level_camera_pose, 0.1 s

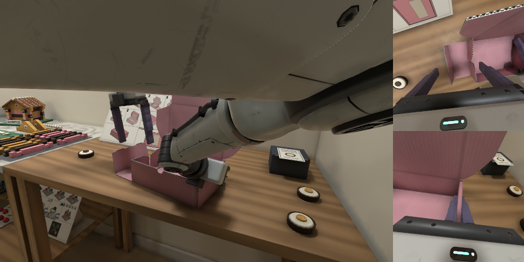R 77 274 522, 43 57 70, 85 0 -52, 9. L -202 194 632, 16 99 -3, 85 -16 -51, 128. Base. Camera 301, 1 24 97, 100 -4 0
R519568380543557570585500448009 L449549408516599497585484449128 B500500500

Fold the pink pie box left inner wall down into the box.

R520572381546553572584500446000 L450549408516599496585484449128
